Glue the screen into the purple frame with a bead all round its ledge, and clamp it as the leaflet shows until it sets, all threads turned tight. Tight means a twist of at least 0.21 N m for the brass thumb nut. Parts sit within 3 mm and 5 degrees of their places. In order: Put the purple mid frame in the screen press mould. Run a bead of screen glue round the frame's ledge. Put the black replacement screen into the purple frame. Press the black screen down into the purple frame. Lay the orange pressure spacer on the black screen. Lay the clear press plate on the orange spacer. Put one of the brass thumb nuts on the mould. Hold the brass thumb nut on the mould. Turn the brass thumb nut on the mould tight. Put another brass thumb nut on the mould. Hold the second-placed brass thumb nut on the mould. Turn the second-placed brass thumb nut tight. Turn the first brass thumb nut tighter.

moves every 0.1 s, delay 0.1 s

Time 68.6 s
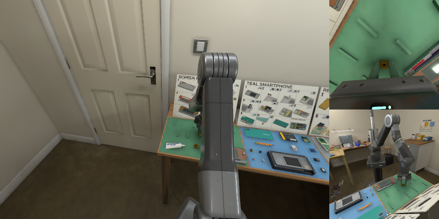C539 R556682408500600500559500419025e537549355

R501476499
R503470497
R510473491500499500500
R519481483
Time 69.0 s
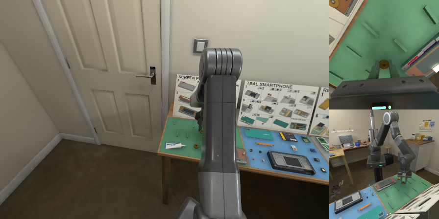C539 R557671407500600500559500419025e538542349

R530490476500498500500
R537497471500497500500
R540500468500497500500
R540500467500497500500
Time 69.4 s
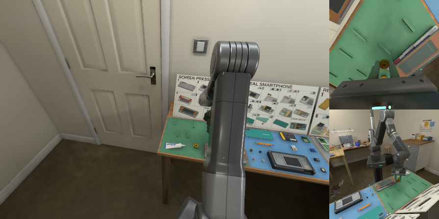C539 R569668399500600500561500421025e544538344

R540499467500497500500
R540499468
R540500468499498499500
R540500469499497499500
